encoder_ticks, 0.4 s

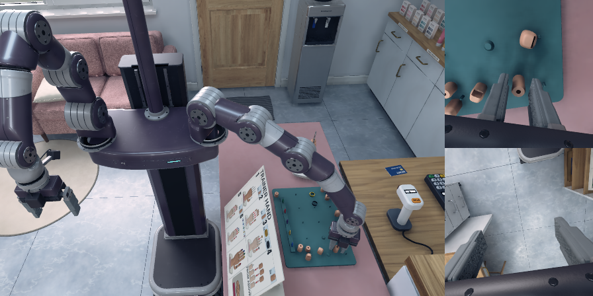R joints 9 2 15 123 0 39 -9, 343 -230 409, 0 0 -100, 0 100 0, 94. L joints 61 96 7 35 0 43 -83, 308 640 39, 0 -1 -100, 37 93 -1, 30. Torso joints 899. Base. Camera 834 220 1105, -71 1 -70, 4 100 -3
2147,2076,2223,3451,2049,2491,1948,94,2745,3135,2122,2450,2051,2536,1101,30,899,0,0,2048

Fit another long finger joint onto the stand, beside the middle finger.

2147,2076,2222,3451,2048,2491,1949,94,2744,3135,2121,2449,2050,2538,1102,0,899,0,0,2048
